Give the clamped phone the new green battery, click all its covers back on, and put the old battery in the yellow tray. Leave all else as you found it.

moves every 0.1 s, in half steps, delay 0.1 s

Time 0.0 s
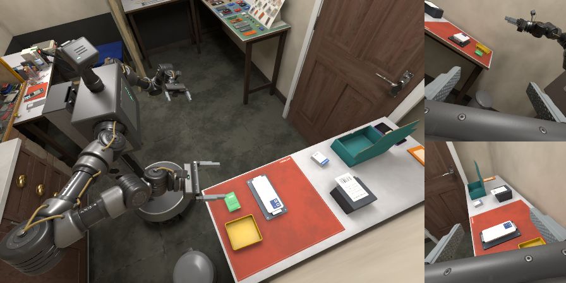C554 R490657324595529510511497401110e380619272 L436686458534507406413464466110e372723542

hold
R500496500 L500496500
R500488500e500488500 L500488500e500488500
R500474500e500474500 L500474500e500474500
R500460500e500460500 L500460500e500460500
R500448500e498450501 L498448501e504452502
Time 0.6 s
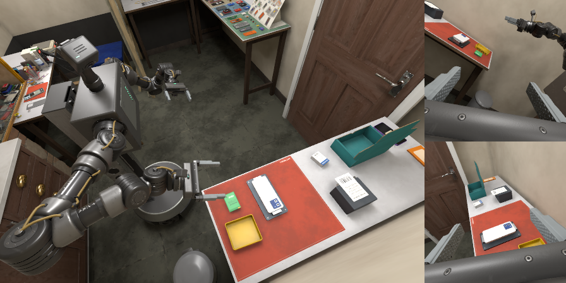C554 R490655324595529510511497401110e380617272 L436684458534507406414463466110e373721543

R500444500e498446501 L498444501e507450503
R498444501e498446501 L500446500e507450503
R498450501e498450501 L500450500e503452500
R500452500e500452500 L500452500e500452500
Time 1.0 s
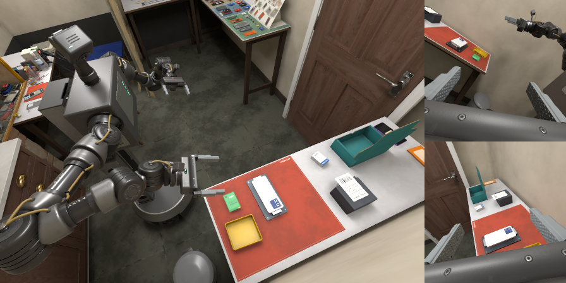C554 R490644324595529510511497401110e380607272 L436673458534507406413464465110e374712543

R500452500e500452500 L500452500e498452501
R500454500e502456499 L500456500e497454500
R500454500e502456499 L500456500e497454500
R500454500e502454499 L500454500e499454498
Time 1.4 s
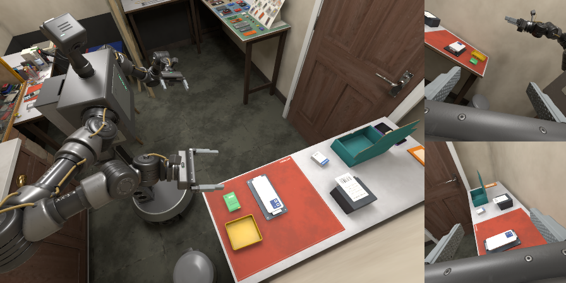C554 R490635324595529510511497401110e380598272 L436664458534507406413464466110e374703543

R500452500e500450500 L500450500e500452500
R500450500e500450500 L500450500e500452500
R500450500e500452500 L500452500e500452500
R500452500e500454500 L500454500e500454500
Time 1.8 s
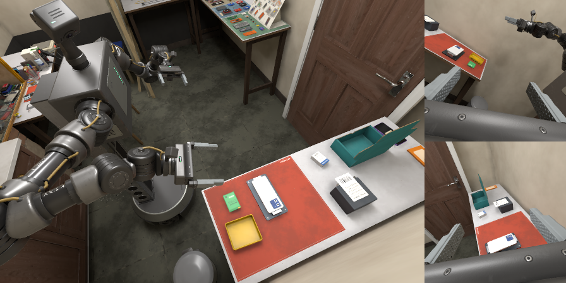C554 R490626324595529510511497401110e380589272 L436655458534507406413464466110e374694543

R498454501e500454500 L500454500e500454500
R498458501e502458499 L500458500e496456498
R500468500e504466495 L498468501e489460495
R500482500e505480497 L498482501e489474495
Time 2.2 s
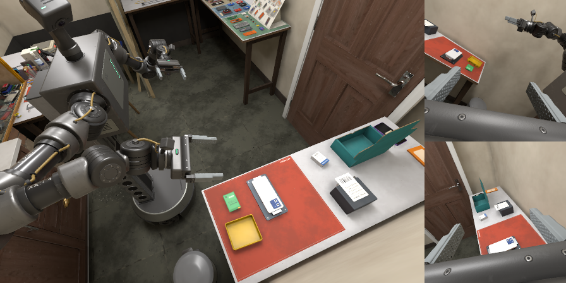C554 R490617324595529510511497401110e379580272 L436647458534507406413464466110e374685543

L500492500
hold
hold
hold
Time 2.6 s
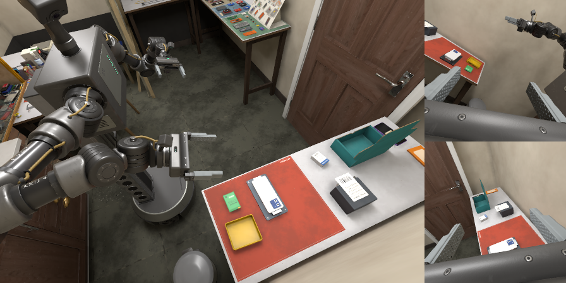C554 R490615324595529510511497401110e380578271 L436644458534507406414464466110e372682542

R500498500
hold
B504500500
B511500500
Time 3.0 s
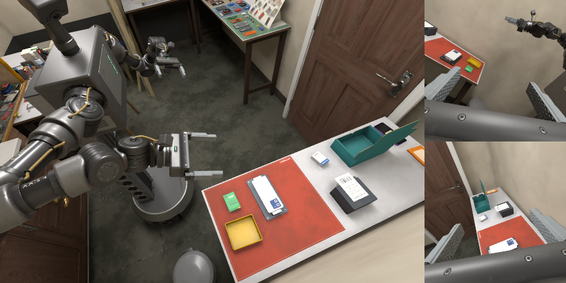C554 R490615324595529510511497401110e380578272 L436644458534507406413464466110e372682542

B520500501
B528500501
B537500501
B543500501
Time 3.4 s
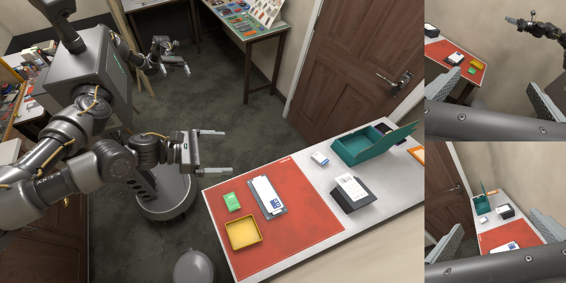C554 R498615326595529510511497401110e387578273 L444644460535507406413464465110e379682544

B551500502
B556500502
B561500502
B566500502
